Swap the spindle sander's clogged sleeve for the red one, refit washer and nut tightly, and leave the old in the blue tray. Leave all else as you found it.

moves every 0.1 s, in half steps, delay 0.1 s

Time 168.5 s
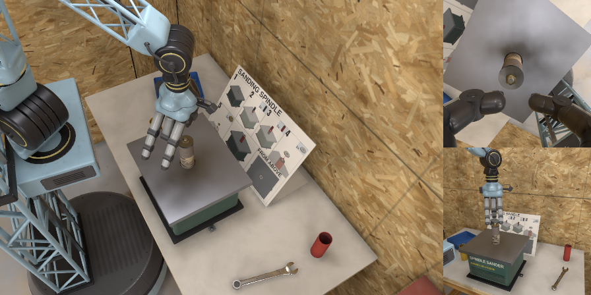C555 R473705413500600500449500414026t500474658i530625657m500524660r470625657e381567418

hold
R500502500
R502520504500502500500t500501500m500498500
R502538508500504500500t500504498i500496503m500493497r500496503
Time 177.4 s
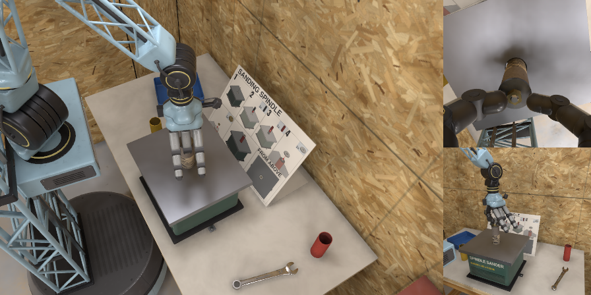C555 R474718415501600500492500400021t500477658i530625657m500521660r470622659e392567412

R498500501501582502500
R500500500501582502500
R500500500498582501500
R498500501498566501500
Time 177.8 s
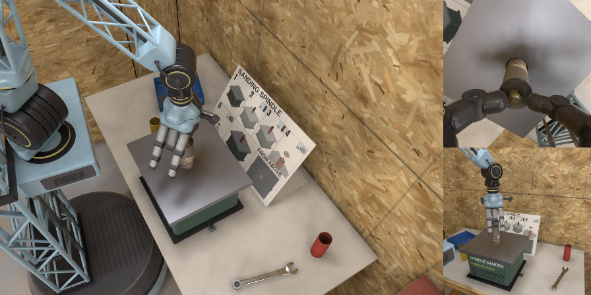C555 R474718415500600500441500419021t500477658i530625657m500521660r470622659e392567412

R498500501500534500500
hold
hold
hold
R502500499500498500500t500503500m500497500r500502498
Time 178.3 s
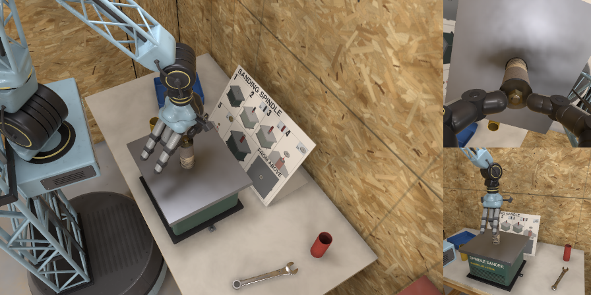C555 R474718415500600500430500429021t500477658i530625657m500521660r470622659e392567413

R503500501500496500500t500505500m500495500
R501500502500496500500m500495500
R500500500500494500500t500504500m500495500
R499498498500486500500t500503500m500495500
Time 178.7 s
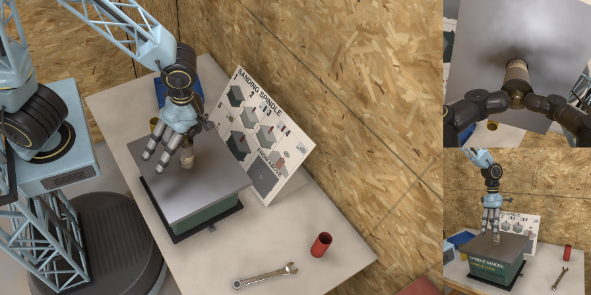C555 R474718415500600500432500426012t500481658i530625657m500516660r470621660e392567412

R500500500500474500500t500503500m500495500
R500500500500450500500t500499500m500495500
R502500499500428500500t500501498i500499501m500497498
R502502499500420500500t500503497i500495504m500494496r500500499
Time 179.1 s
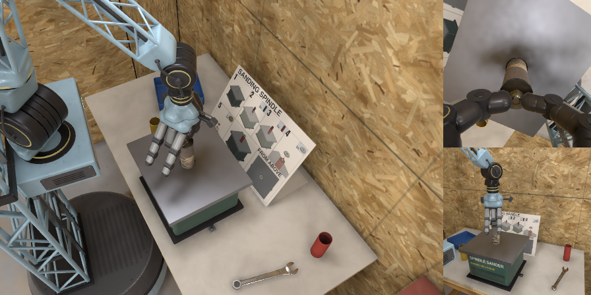C555 R474718415500600500455500411010t500481659i530625657m500514661r470621660e392567412

R503502501500418500500t500506496i500493506m500492495r500496503
R500500500500418500500i500493506r500493506
R500500500502420499500i500492506m500491496r500494505
R500500500502420499500i500492506r500495503
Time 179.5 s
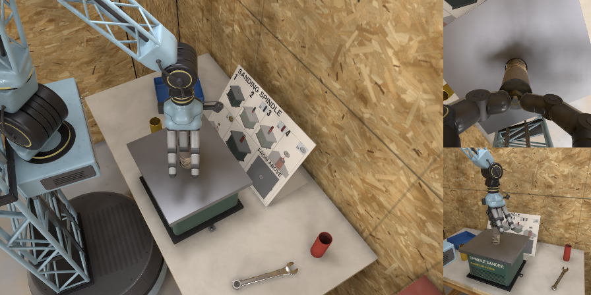C555 R475718415500600500515500401009t500481658i530618663m500514660r470614666e392567412

R500500500500418500500i500492506r500496503
R500500500499418498500i500492505r500497502
R500500500499418498500i500492505
R502500499500418500500i500492505
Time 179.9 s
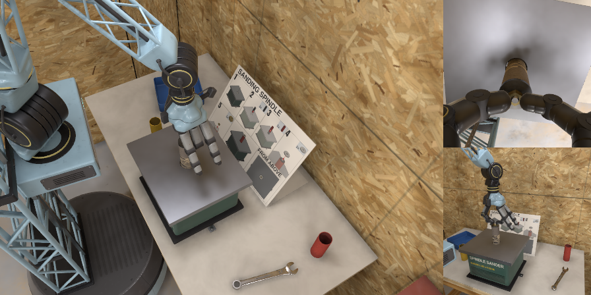C555 R475718415501600500570500428009t500481658i530608670m500513660r470608670e392567412

R501500497500418500500i500492504
R501500497500420500500r500499501
R499500498500420500500
R501500497500418500500t500507497i500496502
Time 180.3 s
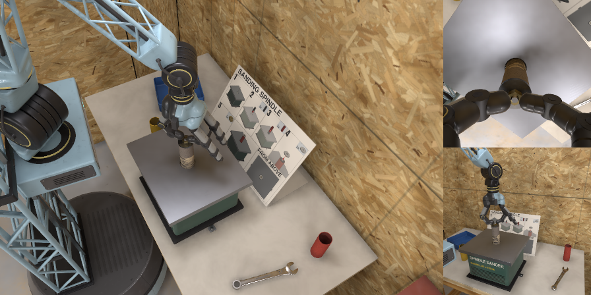C555 R475718416500600500598500482009t500480658i530599674m500513660r470608670e392567412

R501500497500418500500
R501500497500418500500
R502500499500418500500
R502500499500420500500
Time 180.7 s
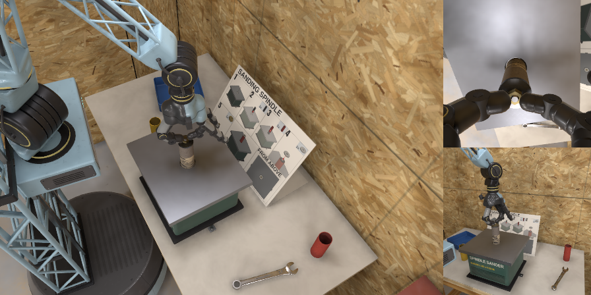C555 R475718416500600500591500542009t500480659i530596676m500513660r470606672e392567412

R502500499500420500500
R502500499502418499500
R501500497502418499500
R501500497500418500500
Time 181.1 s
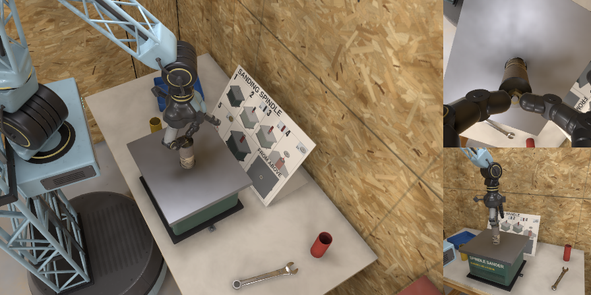C555 R474718416500600500549500587009t500481659i530596676m500513660r470606672e392567412

R502500499500418500500
R502500499500418500500
R502500499499420498500
R502500499499420498500
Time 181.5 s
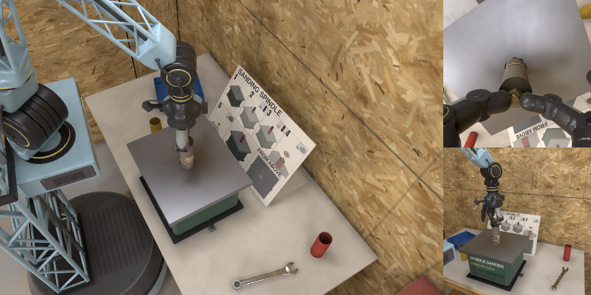C555 R474718416500600500490500599009t500481659i530596676m500514661r470606672e391567412

R504500498500418500500
R504500498500418500500
R504500498500418500500
R502500499500418500500
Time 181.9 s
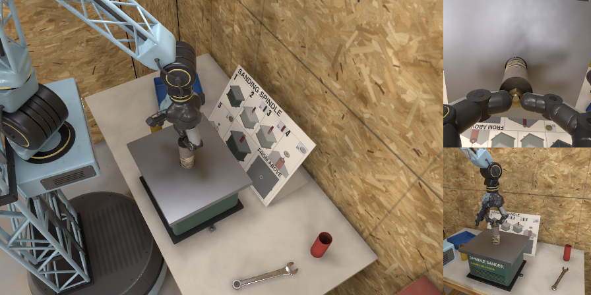C555 R474718416500600500434500575009t500482659i530596676m500514661r470606672e391567412

R502500499499418498500e500500491
R502500499499418498500
R502500499499422498500
R502500499500448500500
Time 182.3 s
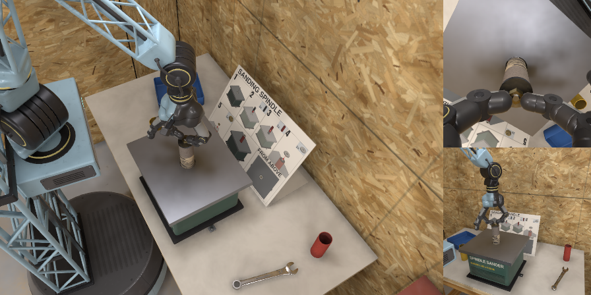C555 R474718415500600500405500530009t500482659i530596676m500514661r470606672e391567411

hold
hold
R500500500500500500500
hold
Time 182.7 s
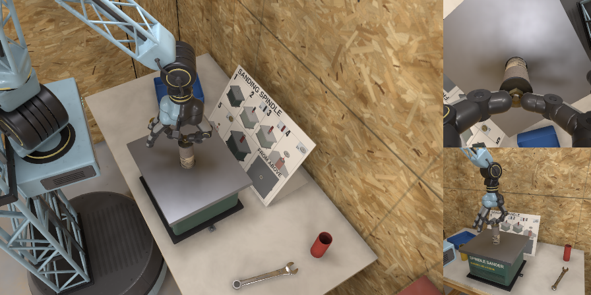C555 R474718415500600500401500515009t500482659i530596676m500514661r470606672e391567411

hold
hold
R502500499500502500500t500505497i500499500m500491495r500502499
R502502499500504500500t500502499m500496498r500501499
R502502499500508500500t500499500i500501500m500499500r500499500
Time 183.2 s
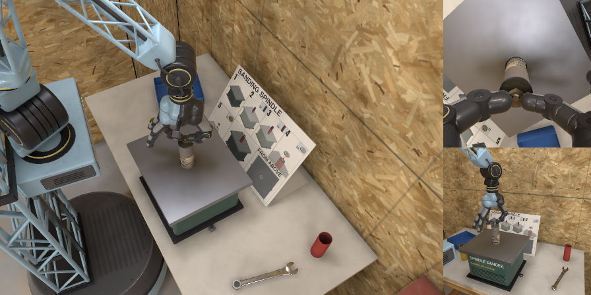C555 R474718415500600500401500516009t500482659i530595676m500514661r470606671e392567411

R502500499500514500500i500501500m500501500r500499500
R503500501500540500500t500498500r500499501
R503502501500568500500m500501500r500501500
R501502502500582500500t500497500m500502500
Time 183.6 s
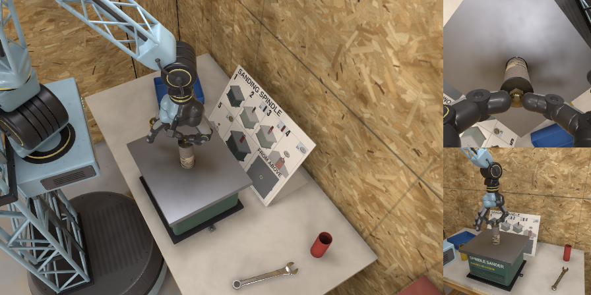C555 R474718415500600500410500544012t500480658i530596676m500516661r470606672e392567411

R501500502500584500500t500494500i500505497m500506500r500503498
R500500500500582500500t500496500i500516491m500507499r500509494
R500500500500582500500i500520487m500505499r500511492
R502500499500582500500i500518488m500501499r500508494
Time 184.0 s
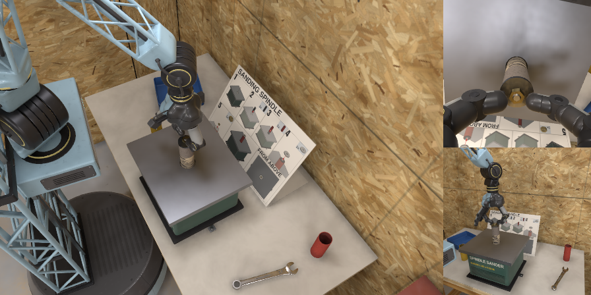C555 R474718416500600500454500589023t500476658i530609669m500522660r470611668e392567411

R503500501500582500500i500514489r500511491
R503500501500582500500i500509493m500499500r500509492
R500500500500582500500t500501500i500506495r500509492
R500500500500582500500i500504497r500509492
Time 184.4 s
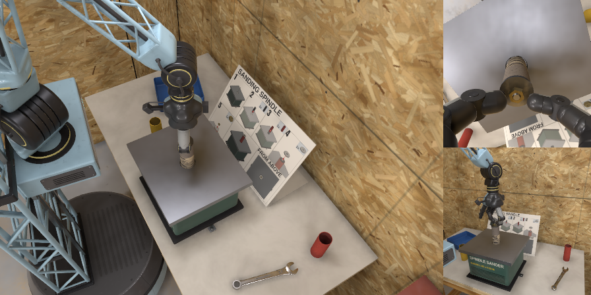C555 R475718416501600500514500599022t500476658i530622659m500522660r470617663e392567412

R500500500500582500500r500509492
R502500499501582502500
R502500499501580502500r500505496
R502500499500582500500
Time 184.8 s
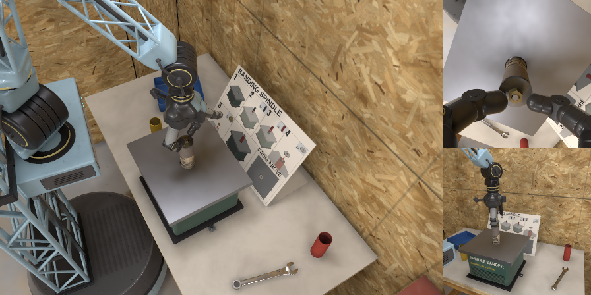C555 R475718415500600500569500572021t500477658i530625657m500521660r470624658e392567412

R500500500500582500500r500501499
R500500500500582500500
R501500497500582500500
R499500498500582500500
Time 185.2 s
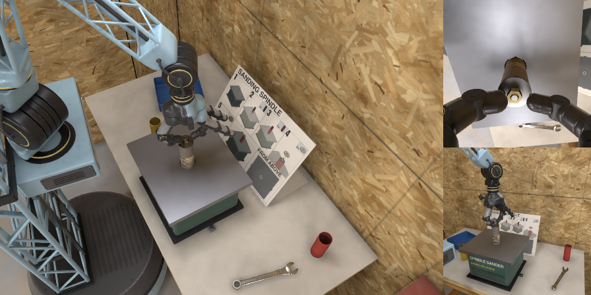C555 R475718415500600500598500518021t500477658i530625657m500521660r470625657e392567412

R500500500500580500500
R500500500500580500500
R499500498500582500500
R499498498500582500500
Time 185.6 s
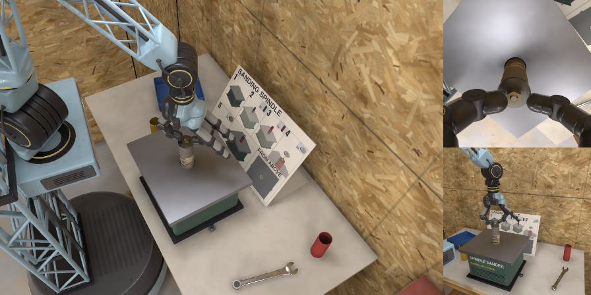C555 R475718415500600500591500458021t500477658i530625657m500521660r470625657e392567412

R500500500500582500500
R500500500500582500500
R497500499500582500500
R497500499500582500500
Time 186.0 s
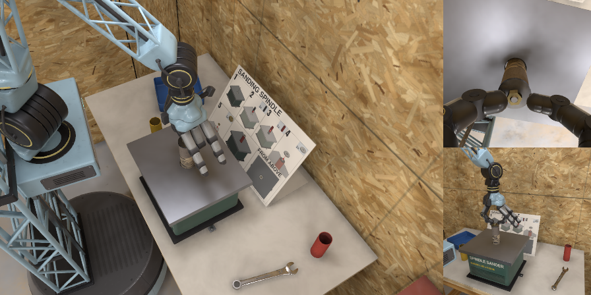C555 R475718415500600500549500413021t500477658i530625657m500521660r470625657e392567413

R500500500500582500500
R500500500501580502500
R500500500500580500500
R500500500500582500500
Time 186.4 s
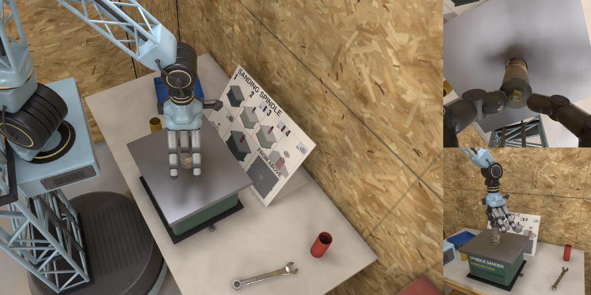C555 R475718415500600500489500401021t500477658i530625657m500521660r470625657e392567413

R498500501500582500500
R498500501500582500500
R498500501500566500500
R500500500500534500500
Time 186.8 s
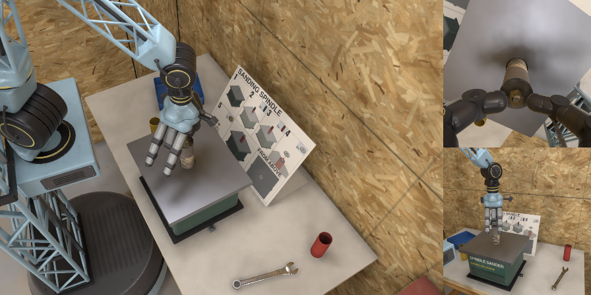C555 R474718415501600500434500425021t500477658i530625657m500521660r470625657e391567413

hold
hold
hold
R500500500500498500500t500503499m500497500
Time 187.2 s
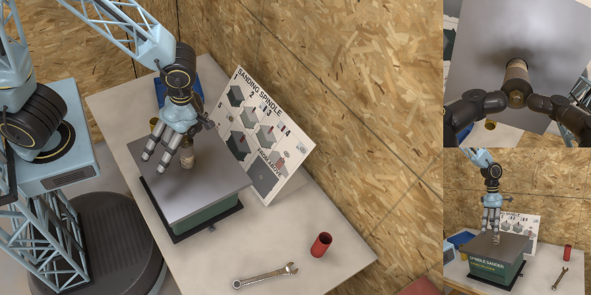C555 R474718415501600500434500425021t500477658i530625657m500521660r470625657e392567413

R497500499t500505499m500495500
R497500499500496500500t500505500
R500500500500492500500t500504500m500495500
R502500499500486500500t500499500m500495500
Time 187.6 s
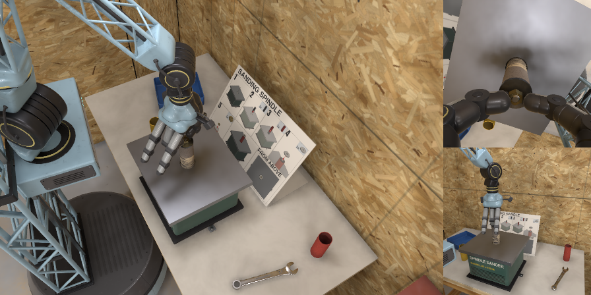C555 R474718415501600500436500423013t500481658i530625657m500517660r470625657e391567413

R500500500500474500500t500498500m500495500
R500498500500452500500m500495500
R500500500500430500500t500502499i500499501m500498499r500499501
R503500501500420500500t500504498i500496504m500496497r500496504
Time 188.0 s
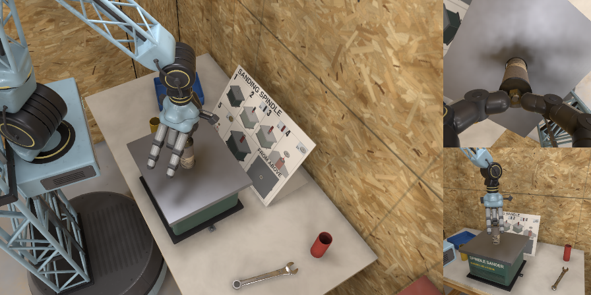C555 R474718415500600500466500406011t500479658i530625657m500514661r470625657e391567413

R503500501500418500500i500493506m500495496r500493506
R503500501500420500500t500506498i500492507m500493496r500492507
R502500499500420500500i500492506m500492496r500492506
R502500499500420500500t500506497i500494504m500491495r500495504
